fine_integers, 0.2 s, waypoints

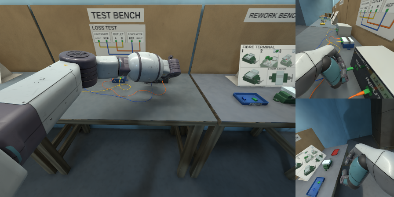R 758 -402 284, 70 33 -64, 43 -90 0, 9, tips 24 37 133, 26 79 135, 9 54 92. L 949 407 43, 55 29 -78, 47 -88 0, 0, tips 24 -47 134, 27 -67 136, 9 -56 81. Base. Camera 254 43 446, 71 40 -58, 49 -87 0
75849,-40187,28391,-26227,-5871,-12347,896,2379,3719,13346,2630,7909,13511,851,5402,9248,94930,40694,4309,-27444,-6812,-9546,0,2449,-4662,13375,2746,-6723,13605,859,-5564,8070,0,0,0

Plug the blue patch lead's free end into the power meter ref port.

75852,-40192,28386,-26228,-5870,-12346,916,2388,3678,13347,2629,7915,13507,850,5384,9210,95152,40860,4389,-27402,-6843,-9192,14,2529,-5049,13195,2837,-6291,13357,860,-5569,8108,-4,15,1
